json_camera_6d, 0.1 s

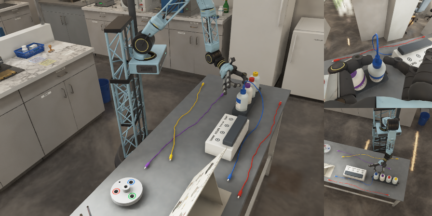R 496 -145 1674, 56 71 -44, -82 37 -45, 26, tips 0 -26 158, 30 124 157, 0 24 161, -30 124 157. Base. Camera 1039, -6 -83 -55
{"arm": {"position": [0.496, -0.145, 1.674], "rotation": [0.157, -0.606, -0.780, -0.815, 0.366, -0.448], "gripper": 0.026, "thumb": [0.000, -0.026, 0.158], "index": [0.030, 0.124, 0.157], "middle": [0.000, 0.024, 0.161], "ring": [-0.030, 0.124, 0.157]}, "base": [0.000, 0.000, 0.000]}

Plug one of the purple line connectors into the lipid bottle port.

{"arm": {"position": [0.470, -0.168, 1.703], "rotation": [0.158, -0.602, -0.783, -0.818, 0.364, -0.445], "gripper": 0.029, "thumb": [0.000, -0.028, 0.158], "index": [0.030, 0.124, 0.158], "middle": [0.000, 0.025, 0.161], "ring": [-0.030, 0.125, 0.157]}, "base": [0.000, 0.000, 0.000]}
